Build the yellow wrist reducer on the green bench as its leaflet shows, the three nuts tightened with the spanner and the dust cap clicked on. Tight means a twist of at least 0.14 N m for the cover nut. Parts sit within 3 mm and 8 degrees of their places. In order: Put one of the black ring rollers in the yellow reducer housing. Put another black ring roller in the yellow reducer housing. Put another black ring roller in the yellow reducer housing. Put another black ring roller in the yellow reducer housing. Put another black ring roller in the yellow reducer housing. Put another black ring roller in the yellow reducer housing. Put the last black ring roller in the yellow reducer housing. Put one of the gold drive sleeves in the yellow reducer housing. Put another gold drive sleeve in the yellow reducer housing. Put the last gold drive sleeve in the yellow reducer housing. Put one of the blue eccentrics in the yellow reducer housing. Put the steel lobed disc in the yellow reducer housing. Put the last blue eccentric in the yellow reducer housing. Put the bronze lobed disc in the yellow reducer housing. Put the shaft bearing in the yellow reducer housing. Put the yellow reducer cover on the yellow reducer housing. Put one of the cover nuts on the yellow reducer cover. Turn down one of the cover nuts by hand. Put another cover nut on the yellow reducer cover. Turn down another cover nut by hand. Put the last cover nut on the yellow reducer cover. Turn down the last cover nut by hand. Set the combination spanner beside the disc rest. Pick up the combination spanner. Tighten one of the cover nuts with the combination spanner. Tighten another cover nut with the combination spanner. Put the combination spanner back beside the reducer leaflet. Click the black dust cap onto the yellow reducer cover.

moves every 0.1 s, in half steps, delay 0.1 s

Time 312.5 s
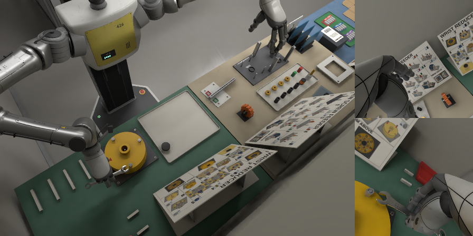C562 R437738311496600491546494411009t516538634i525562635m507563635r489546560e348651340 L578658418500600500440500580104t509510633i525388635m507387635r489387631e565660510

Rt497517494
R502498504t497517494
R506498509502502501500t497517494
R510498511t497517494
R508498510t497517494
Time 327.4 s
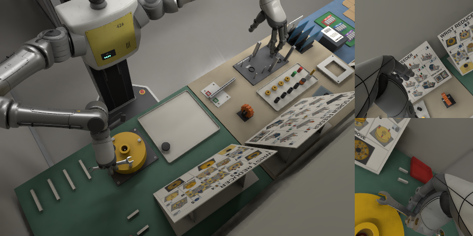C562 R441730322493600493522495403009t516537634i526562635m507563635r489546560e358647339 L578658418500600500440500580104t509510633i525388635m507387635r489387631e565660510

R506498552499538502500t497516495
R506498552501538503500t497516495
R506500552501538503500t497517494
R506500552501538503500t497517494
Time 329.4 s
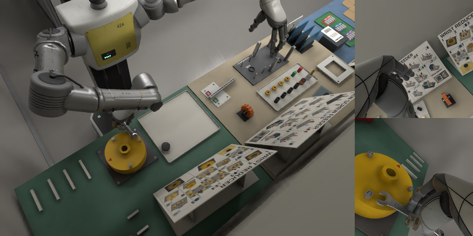C562 R448737366490599505421495439009t516537634i526562635m507562635r489546560e413642344 L578658418500600500440500580104t509510633i525388635m507387635r489387631e565660510

Rt497517494
Rt497517494
Rt497517494
R497498501t497517494
R496498500t497517494
Rt498517494
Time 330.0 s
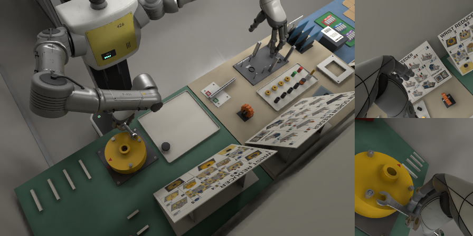C562 R448737367490599505421495439009t516537634i526562635m507562635r489546560e413643344 L578658418500600500440500580104t509510633i525388635m507387635r489387631e565660510

Rt498517494
Rt498517494
Rt498517494
Rt498517494
R501500498498500499500t498517494
R507500497497498501500t498517494
R508500495497498501500t498517494
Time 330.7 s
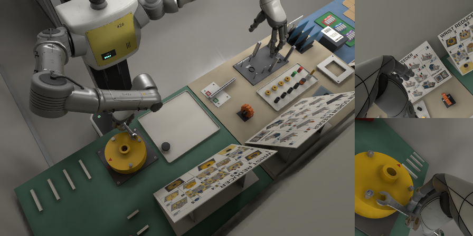C562 R448737366490599505421495439009t516537634i526562635m507563635r489546560e413643344 L578658418500600500440500580104t509510633i525388635m507387635r489387631e565660510

R506500494t498517494
R505500496t498517494
R502500497t498517494
R501498498t498517494
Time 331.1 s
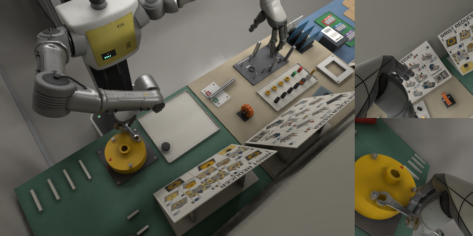C562 R450738365489599504422494438009t516537634i526562635m507563635r489546560e415643344 L578658418500600500440500580104t509510633i525388635m507387635r489387631e565660510

R502498497t498517494
Rt498517494
Rt498517494
Rt498517494
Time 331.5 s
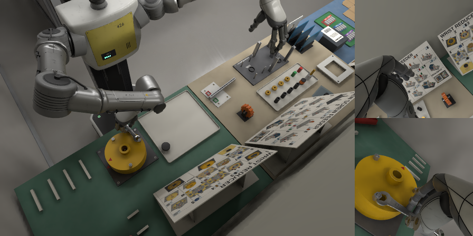C562 R451738364489599504422494438009t516537634i526562635m507563635r489546560e415643344 L578658418500600500440500580104t509510633i525388635m507387635r489387631e565660510

Rt498517494
Rt498517494
R500498500t498517494
R501500498t498517494
R502500497t498517494
R502498497t498517494
R504498498t498517494
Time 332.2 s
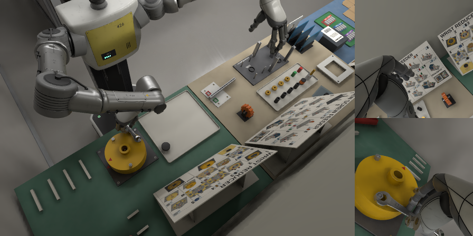C562 R451738364489599504422494438009t516537634i526562635m507563635r489546560e415644344 L578658418500600500440500580104t509510633i525388635m507387635r489387631e565660510

R504498498t498517494
R502500497t498517494
Rt498517494
Rt498517494
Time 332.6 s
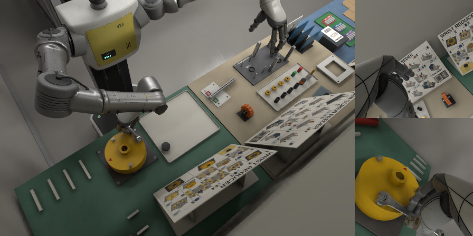C562 R453738363489599504422494438009t516537634i526562635m507562635r489546560e416644344 L578658418500600500440500580104t509510633i525388635m507387635r489387631e565660510

Rt498517494
Rt498517494
R500498504500506500500t498517494
R503498507500514500500t498517494i498492497
R506498506501520498500t498517494
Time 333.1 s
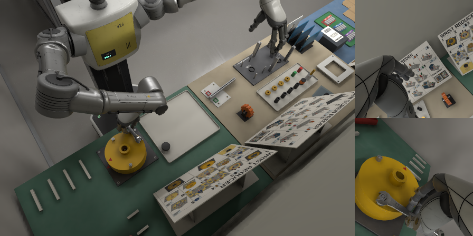C562 R453738364489599504420494440009t516537634i526562635m507562635r489546560e416644345 L578658418500600500440500580104t509510633i525388635m507387635r489387631e565660510

R508498507501520498500t498517494
R508498507500520500500t498517494
R508498507500520500500t498517494
R508500507500520500500t498517494
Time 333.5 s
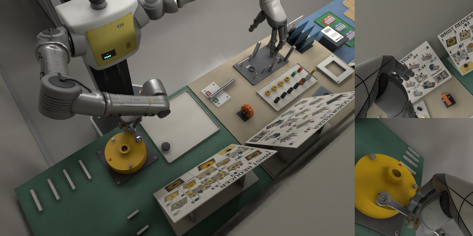C562 R455738365490599506412494453009t516537634i526562635m507563635r489546560e418646344 L578658418500600500440500580104t509510633i525388635m507387635r489387631e565660510

R509498505500520500500t498517494
R509498505500520500500t498517494
R509498505499520497500t498517494
R509498505499520497500t498517494
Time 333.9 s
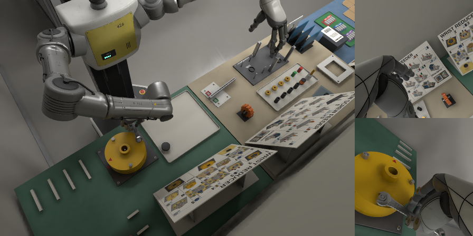C562 R457738366491599507406494466009t516538634i526562635m507563635r489546560e419648344 L578658418500600500440500580104t509510633i525388635m507387635r489387631e565660510

R510498503500520500500t498517494
R508500502500520500500t498517494
R510500503501520498500t498516494e506506501
R510498503501520498500t498516495
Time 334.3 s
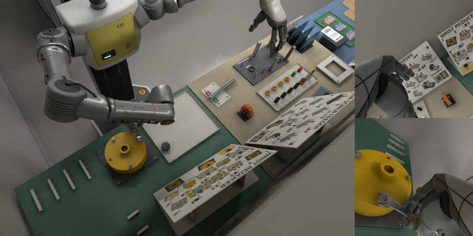C562 R459738367492599508402494481009t516538634i526562635m507563635r489546560e420649344 L578658418500600500440500580104t509510633i525388635m507387635r489387631e565660510

R511496502500520500500t498516495
R509498501500520500500t498516495
R509498501500520500500t498516495
R509498501501520498500t498516495
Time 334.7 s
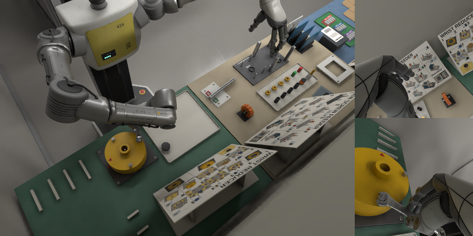C562 R462738368493599509400494495009t516538634i526562635m507563635r489546560e421650344 L578658418500600500440500580104t509510633i525388635m507387635r489387631e565660510

R509498501501520498500t498516495m499491496
R507498500498514499500t498516494
R503500499498506499500t498516494
Rt498516494
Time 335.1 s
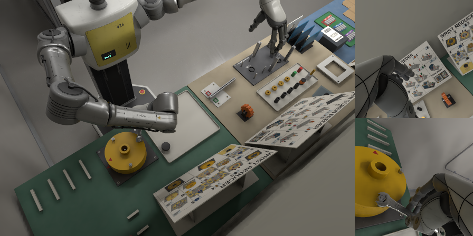C562 R464738368495599510400494507009t517538634i526563635m507563635r489546560e421652344 L578658418500600500440500580104t509510633i525388635m507387635r489387631e565660510

Rt498516494
Rt498515494
R500498500t498515494
Rt498516495
Rt498515495
Rt497515495
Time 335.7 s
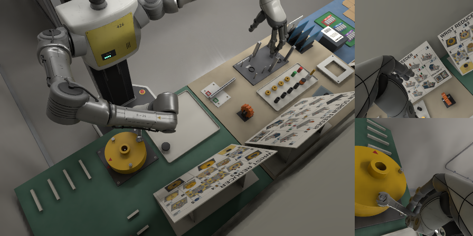C562 R464738368495599510400494507009t517538634i526563635m507563635r489546560e421652344 L578658418500600500440500580104t509510633i525388635m507387635r489387631e565660510

R494498499501494498500t497516495
R489498498501484498500t497516495
R488498500500484500500t498516495
Rt498517494i498492498
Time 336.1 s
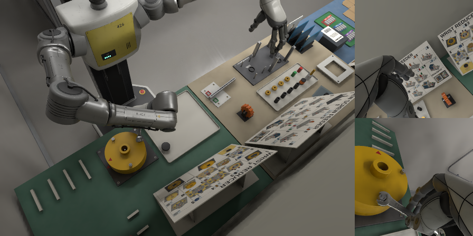C562 R463738368494599510400495499009t516537634i526562635m507562635r489546560e421651344 L578658418500600500440500580104t509510633i525388635m507387635r489387631e565660510

Rt498517494
Rt498517494
Rt498517494
R495498509t498517494
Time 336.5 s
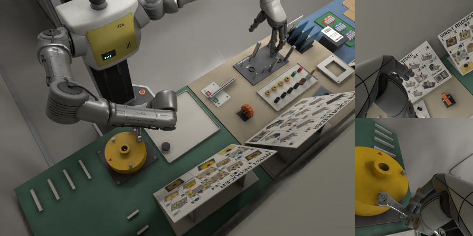C562 R463738368494599510400494498009t516537634i525562636m507562635r489546560e421651344 L578658418500600500440500580104t509510633i525388635m507387635r489387631e565660510

R491496518t497517494
R488490523t497517494
R488482523500498500500t497517494
R494470506500492500500t497517494
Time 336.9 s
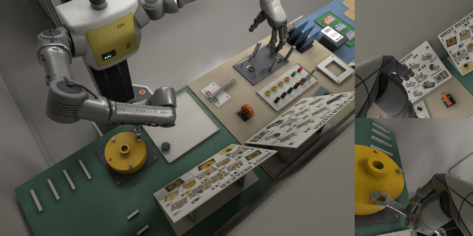C562 R461736372494599509400494498009t516537634i525562636m507562635r489546560e420650344 L578658418500600500440500580104t509510633i525388635m507387635r489387631e565660510

R501462487501486498500t497517494
R504470474501476498500t497517494
R504486470499468497500t497517494e505486508
R505496468498462499500t497517494e508486510
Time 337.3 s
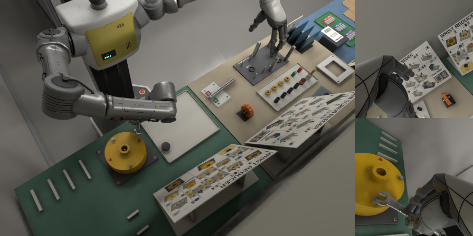C562 R462731368494599509401495485009t516537634i525562636m507562635r489546560e419647345 L578658418500600500440500580104t509510633i525388635m507387635r489387631e565660510

R507498465498462499500t497517494i499492497
R507498462497462498500t497517494
R505498461498462496500t497517494
R505498461498460496500t497517494
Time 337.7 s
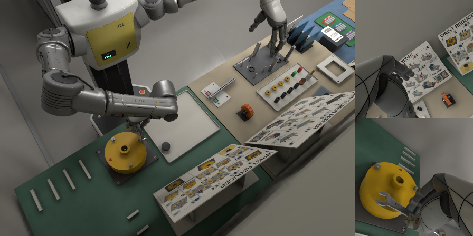C562 R464731360493600506409496458009t516537634i525562636m507562635r489546560e419644346 L578658418500600500440500580104t509510633i525388635m507387635r489387631e565660510

R507498462499460497500t497517494
R507498462499462497500t497517494
R507498462498462496500t497517494
R507498462498462496500t497517494
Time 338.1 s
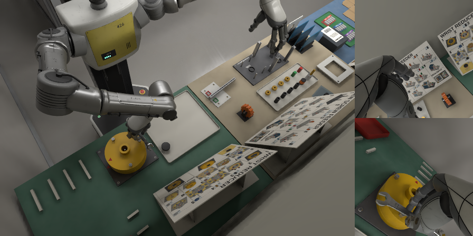C562 R466731351493600504427498432009t516537634i525562636m507562635r489546560e416642345 L578658418500600500440500580104t509510633i525388635m507387635r489387631e565660510

R507498462498462496500t497517494
R507498462497460498500t497517494
R507498462497460498500t497517494
R505498461499462497500t496517494e474488496
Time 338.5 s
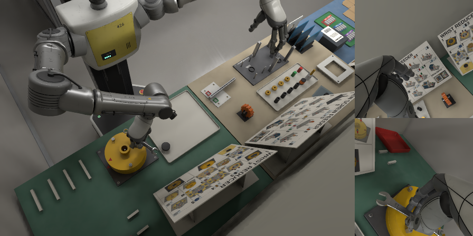C562 R468731342494600501449498414009t516537634i525562636m507562635r489546560e411641344 L578658418500600500440500580104t509510633i525388635m507387635r489387631e565660510

R505498461499462497500t496517494e471492494
R505496461498462496500t496517494e468498490
R507498462498462496500t496517494e467502489
R507498462500462496500t496517494e465502488
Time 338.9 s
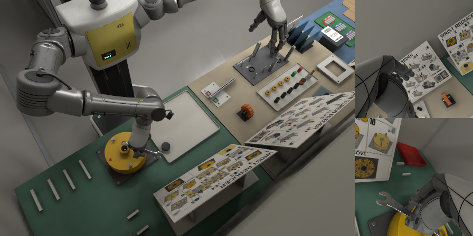C562 R470730335495600499471498404009t516537634i525562636m507562635r489546560e406639343 L578658418500600500440500580104t509510633i525388635m507387635r489387631e565660510

R507498462499462497500t496517494
R505498461498462496500t496517494m500493496
R505500461499462495500t496517494
R505498461500462496500t496517494
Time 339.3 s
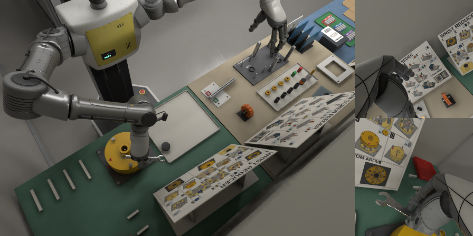C562 R472731326497600498503498400009t516537634i525562636m507562634r489546560e396640340 L578658418500600500440500580104t509510633i525388635m507387635r489387631e565660510

R505498461499462497500t496517494m499493497
R505498461499460497500t496517494
R505498461499460495500t496517494
R505500465499462495500t496517494
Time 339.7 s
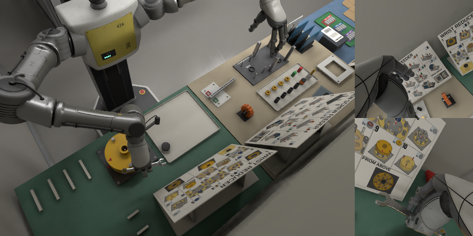C562 R474731317499600497531497405009t516537634i525562636m507563635r489546560e387642338 L578658418500600500440500580104t509510633i525388635m507387635r489387631e565660510

R504500467500462496500t496517494
R503504472500464496500t496517494
R504510474500466496500t496517494
R505530477499476497500t496517494
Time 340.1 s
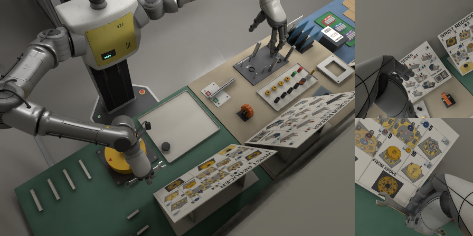C562 R475731312501600496552496415009t516537634i525562636m507563635r489546560e382645337 L578658418500600500440500580104t509510633i525388635m507387635r489387631e565660511

R502558480t496517494e512532488
R500574488t496517494
R500574496t496517494
R497562501t496517494
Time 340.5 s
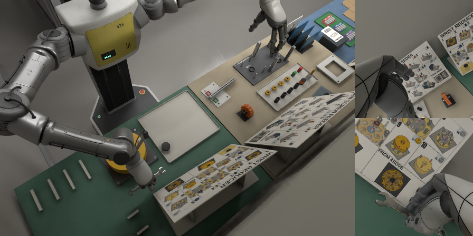C562 R476744308502600497559496419009t516538634i525562636m507563635r489546560e383651334 L578658418500600500440500580104t509510633i525388635m507387635r489387631e565660510

R496544502t496517494
R498530503t496517494
R499524502t496517494
R497516501t496517494
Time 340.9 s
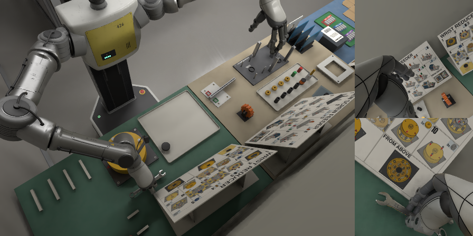C562 R476753308502600497558496419009t516538634i525562636m507563635r489546560e385657333 L578658418500600500440500580104t509510633i525388635m507387635r489387631e565660510

Rt496517494
Rt496517494
R499498502t496517494
Rt496515495m500494498
Rt498507498i499497499m500497499
